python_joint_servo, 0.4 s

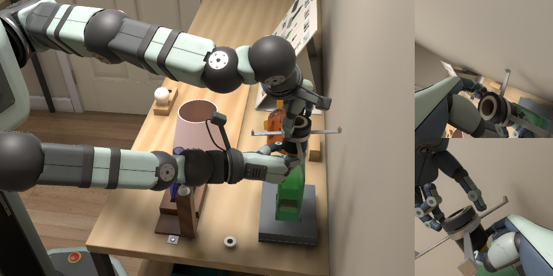R joints 89 -17 47 45 -8 24 30, 662 243 987, 25 95 -20, 97 -25 -1, 14, tips 13 21 104, 13 58 105, 5 38 53, -8 36 47. L joints 107 -16 -30 27 33 -82 60, 664 247 1053, 1 0 -100, -6 -100 0, 67, tips 13 0 105, 20 -79 106, 5 -80 106, -9 -34 55. Torso joints 726. Base. Camera 829 -372 1545, -38 67 -64, 89 46 -5
right.servo_j([1.562, -0.298, 0.822, 0.786, -0.133, 0.411, 0.517])
right.gripper.move(0.014)
right.move_thumb(0.013, 0.021, 0.104)
right.move_index(0.013, 0.058, 0.105)
right.move_middle(0.005, 0.038, 0.053)
right.move_ring(-0.008, 0.036, 0.047)
left.servo_j([1.862, -0.285, -0.520, 0.466, 0.571, -1.437, 1.053])
left.gripper.move(0.067)
left.move_thumb(0.013, 0.000, 0.105)
left.move_index(0.020, -0.079, 0.106)
left.move_middle(0.005, -0.080, 0.106)
left.move_ring(-0.009, -0.034, 0.055)
torso.move(0.726)
base.move(0.000, 0.000, 0.000)

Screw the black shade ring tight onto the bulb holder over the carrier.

right.servo_j([1.559, -0.299, 0.821, 0.782, -0.132, 0.407, 0.518])
right.gripper.move(0.000)
right.move_thumb(0.017, 0.060, 0.084)
right.move_index(0.021, 0.019, 0.083)
right.move_middle(0.006, 0.038, 0.053)
right.move_ring(-0.008, 0.035, 0.048)
left.servo_j([1.865, -0.283, -0.516, 0.469, 0.571, -1.433, 1.048])
left.gripper.move(0.057)
left.move_thumb(0.013, -0.005, 0.105)
left.move_index(0.020, -0.073, 0.106)
left.move_middle(0.005, -0.073, 0.106)
